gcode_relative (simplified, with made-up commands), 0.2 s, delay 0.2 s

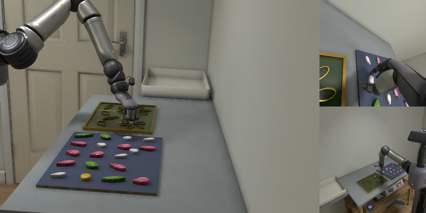R 224 -512 57, 0 1 -100, -43 -90 -1, 15, tips 13 20 104, 13 59 105, 6 36 62, -8 34 56. Base. Camera -894 -1115 520, 87 38 -30, 42 -91 5

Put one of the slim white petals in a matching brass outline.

G91 G1 X-46.6 Y-19.0 Z-1.0 A0.4 B0.1 C-5.4 S15.2
